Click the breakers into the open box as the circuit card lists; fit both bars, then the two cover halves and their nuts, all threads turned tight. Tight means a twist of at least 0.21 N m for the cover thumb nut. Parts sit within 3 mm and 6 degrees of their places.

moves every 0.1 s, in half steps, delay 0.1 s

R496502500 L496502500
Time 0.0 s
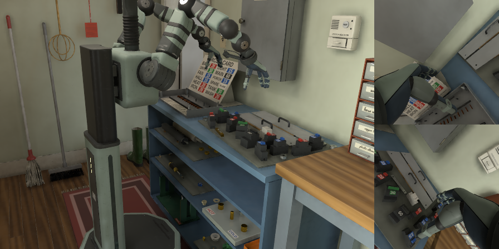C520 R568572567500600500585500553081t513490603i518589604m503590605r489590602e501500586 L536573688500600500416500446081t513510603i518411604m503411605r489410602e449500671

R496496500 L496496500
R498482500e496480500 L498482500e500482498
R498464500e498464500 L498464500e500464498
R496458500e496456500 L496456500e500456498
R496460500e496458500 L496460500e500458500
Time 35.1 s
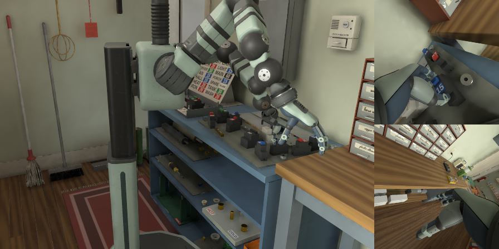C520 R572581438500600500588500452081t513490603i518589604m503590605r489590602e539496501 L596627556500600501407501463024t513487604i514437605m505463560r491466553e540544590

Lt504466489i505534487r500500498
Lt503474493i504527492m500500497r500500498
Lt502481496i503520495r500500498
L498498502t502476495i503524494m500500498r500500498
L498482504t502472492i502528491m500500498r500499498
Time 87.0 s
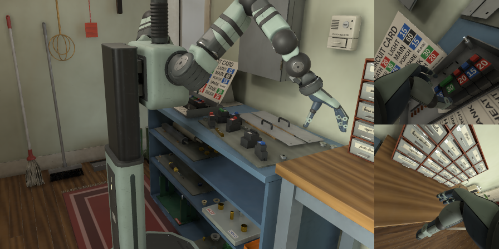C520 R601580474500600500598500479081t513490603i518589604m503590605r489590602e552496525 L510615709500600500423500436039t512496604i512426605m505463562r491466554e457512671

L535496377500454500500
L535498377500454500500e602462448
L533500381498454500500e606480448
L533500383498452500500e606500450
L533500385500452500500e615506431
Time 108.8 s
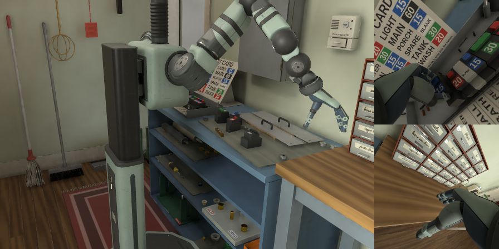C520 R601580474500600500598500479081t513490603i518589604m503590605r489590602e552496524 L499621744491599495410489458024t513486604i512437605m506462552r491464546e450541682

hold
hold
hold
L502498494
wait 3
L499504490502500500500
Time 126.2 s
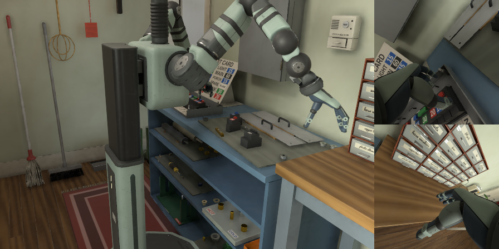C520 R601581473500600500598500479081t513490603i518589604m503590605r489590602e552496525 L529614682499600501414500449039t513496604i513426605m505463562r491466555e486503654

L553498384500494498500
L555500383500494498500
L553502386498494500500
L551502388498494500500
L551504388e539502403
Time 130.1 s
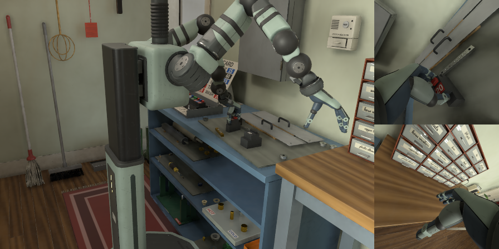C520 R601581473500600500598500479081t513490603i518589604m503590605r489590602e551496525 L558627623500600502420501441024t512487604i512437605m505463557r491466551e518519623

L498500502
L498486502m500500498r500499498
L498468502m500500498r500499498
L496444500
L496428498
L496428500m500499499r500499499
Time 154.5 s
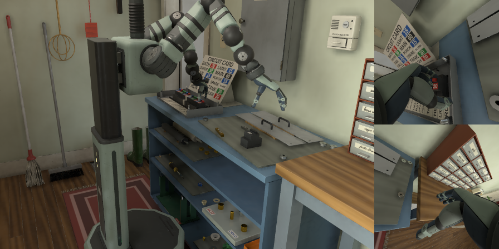C520 R572581526500600500598500479081t513490603i518589604m503590605r489590602e523496577 L522615680501600502452502412039t512496604i512425605m506463562r491466555e487516683

B501498497
B502493488
B504486474
B506479461
L501502492 B508473450
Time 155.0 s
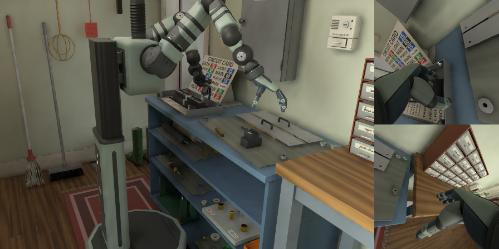C520 R569580512500600499596500472081t513490603i518589604m503590605r489590602e524496566 L531615670501600501446502416039t512496604i512425605m506463562r492466555e496517674

B509468441
B509464433
B510461428
B510460427
B510461429
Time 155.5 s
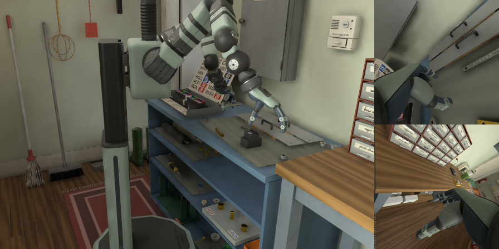C520 R554581464500600500586500448081t513490603i518589604m503590605r489590602e524496529 L557615626501600501426502432039t512496604i512425605m506463562r491466555e524516640

B509462431
B509466436
B508471446
B507476456
B505483469
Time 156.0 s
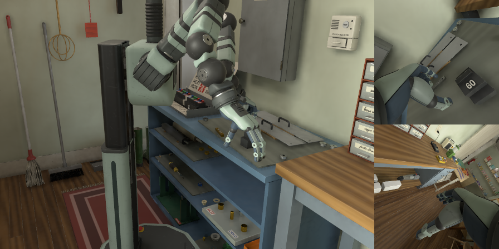C520 R531581426500600500572500430081t513490603i518589604m503590605r489590602e516496497 L570615583502600501413502451039t512496604i512425605m506463562r492466555e541516605

B503491482
hold
hold
hold
hold
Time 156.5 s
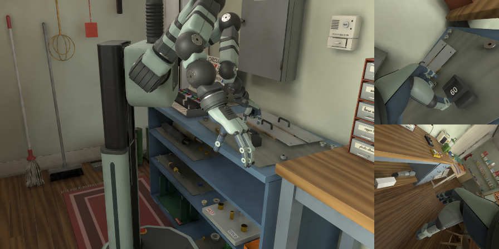C520 R527580423500600500570500428081t513490603i518589604m503590605r489590602e514496493 L571615579502600501412502453039t512496604i512425605m506463562r491466555e543516600

hold
hold
hold
hold
L500506500500502500500
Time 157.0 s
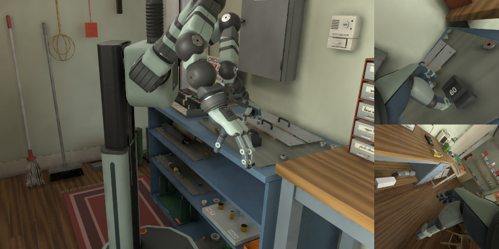C520 R527581422500600500570500428081t513490603i518589604m503590605r489590602e514496492 L571615578502600501411502453039t512496604i512425605m506463562r491466555e543517600

L502510496500504502500
R498502500 L502516496
L500520500
L498514502
hold
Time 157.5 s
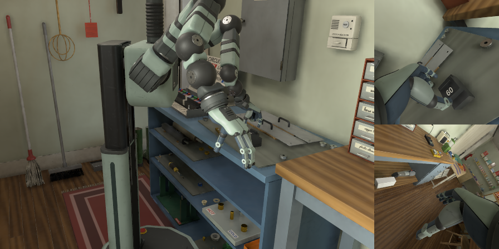C520 R527581422500600500570500428081t513490603i518589604m503590605r489590602e514496492 L571619577501600501411501455039t512496604i512425605m506463562r491466555e544519599

hold
L498502502
hold
hold
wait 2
L498514502t500496500i500504500
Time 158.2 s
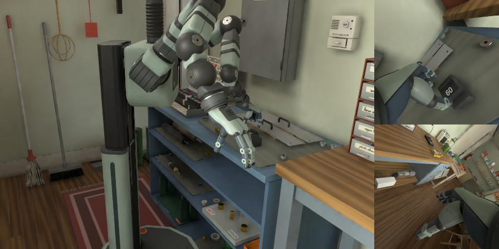C520 R527581422500600500570500428081t513490603i518589604m503590605r489590602e514496492 L571619577501600501411501455039t512496604i512425605m506463562r492466555e544519598

L500526502t500494500i500506500
L500534502i500506500
L500536502t500495500i500506500
L498530502t500495500i500505500
L498522502t500500501i500505500
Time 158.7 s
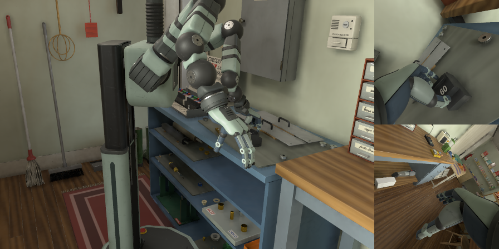C520 R527581422500600500570500428081t513490603i518589604m503590605r489590602e514496492 L572625577501600501411501455030t512490604i513432605m506463562r491466555e546524596

L498512502i500505500
L498506502i500505500
Lt501491499i501507499
Lt502475495i503522494m500500499r500500498
Lt504461488i505535486m500500497
Lt504459485i506538483r500500497
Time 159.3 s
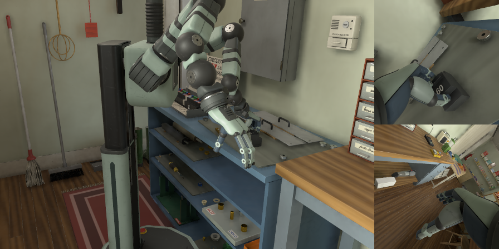C520 R527581422500600500570500428081t513490603i518589604m503590605r489590602e514496492 L572627577501600501411502455025t512489604i513438605m506463561r491466554e546526596

Lt505457484i506538482
Li506538482m500500497r500500498
Lr500500498
Lr500500498
L498502502m500500497r500500498
L498488502
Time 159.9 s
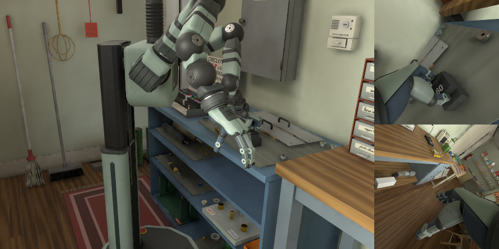C520 R527581422500600500570500428081t513490603i518589604m503590605r489590602e514496492 L572627577501600501411501455024t512488605i512438605m506463556r492466550e546526596

L498468502r500499498
L498442502
L498426502t504458483m500499499r500499498
L496426502
L498436502
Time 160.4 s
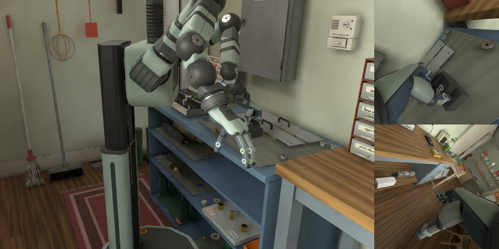C520 R527581422500600500570500428081t513490603i518589604m503590605r489590602e514496492 L571612577501600501411501455025t513487605i512438605m506462553r491465548e542514600

L498454502e484466525
L498470502
L500486502
hold
L498500502
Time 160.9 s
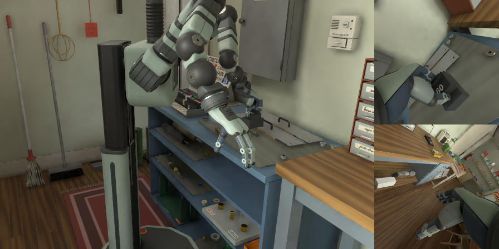C520 R527581422500600500570500428081t513490603i518589604m503590605r489590602e514496492 L572605577501600501411501455025t513487605i512438605m506462553r491465547e539509604

hold
Lt502459483i507539481r500499499 B500501501
B496508510
B489520525
B482533542
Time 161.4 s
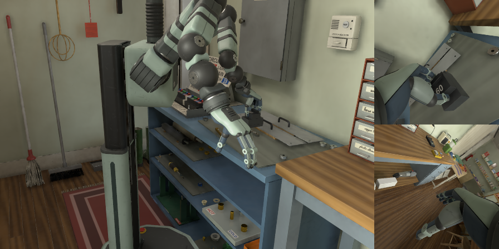C520 R531582427500600501572501431081t513490603i518589604m503590605r489590602e515496499 L570605583500600502412501452024t510487604i514438605m506462553r491464546e536509611

Lt507459484 B477543554
B475547560
B475547560
B477541553
B483531540
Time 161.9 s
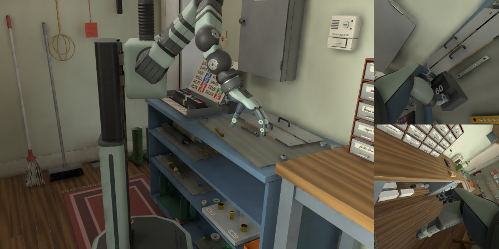C520 R546580474500600499585500447081t513490603i518589604m503590605r489590602e516496537 L551605635501600500425501434024t509487604i514438605m506462553r491464546e513509651

B491517523
Lt509459484i505539481 B497508511
B498513515
B495527530
B492541545
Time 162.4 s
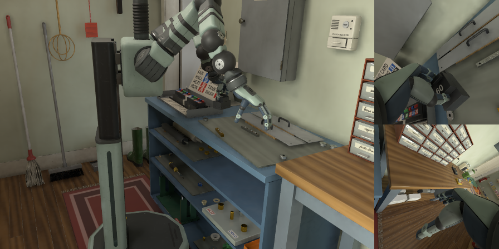C520 R553583488499600501589501455081t513490603i518589604m503590605r489590602e516496553 L543605649500600502430501428025t513487605i513438605m506462553r491464546e503509667

B490550555
B489553559
B489552558
B491544548
B494532536
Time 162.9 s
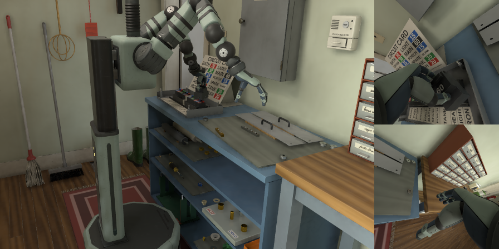C520 R558580544500600499597500475081t513490603i518589604m503590605r489590602e512496595 L516605699500600500447501415025t514487605i513438605m506462553r491464546e475509704

B497517520
hold
hold
hold
hold
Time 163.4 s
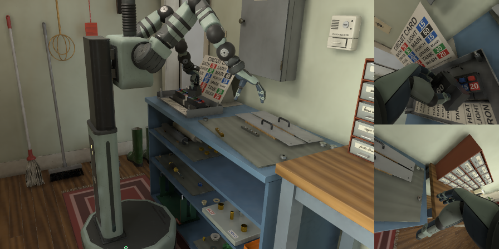C520 R560581549500600500598500478081t513490603i518589604m503590605r489590602e510496602 L512605704500600501450501413025t514488605i513438605m506462553r491464546e470509709

hold
Lt503458484
hold
hold
hold
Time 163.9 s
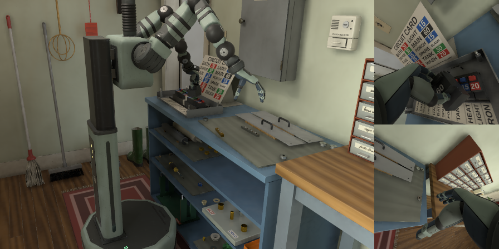C520 R559581550500600500598500478081t513490603i518589604m503590605r489590602e510496602 L511605704500600501450501413025t513487605i513438605m506462553r491464546e470509709

hold
L488500521500504500500
L479500546498510500500
L472500574496516500500
L462500599496522502500
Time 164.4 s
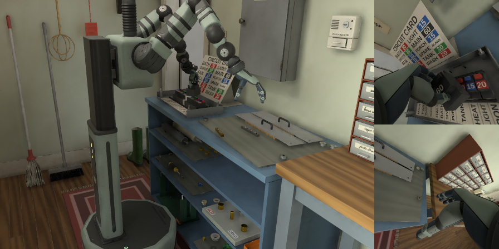C520 R560581550500600500598500478081t513490603i518589604m503590605r489590602e510496602 L508605713499600500444500417025t513487605i513438605m506462553r491464546e464508719

L455502612498526502500
L451502618498528502500
L449500620496528502500e347532616
L451500618496528502500
L451502622498528504500
